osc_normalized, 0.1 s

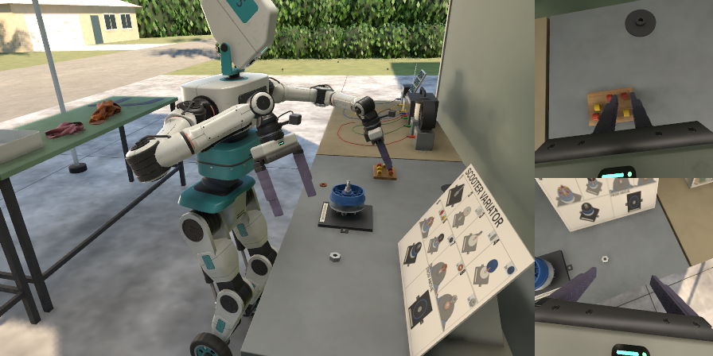R 449 -353 190, 41 -11 -91, -27 -96 0, 126. L 570 332 61, 41 10 -91, 23 -97 0, 28. Base. Camera 781 -1136 625, -43 81 -40, 89 45 -3

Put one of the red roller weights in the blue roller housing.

[0.000, 0.000, 0.000, 0.000, 0.000, 0.000, -0.96, 0.005, -0.001, -0.037, 0.000, 0.000, 0.000, 0.56, 0.000, 0.000, 0.000]
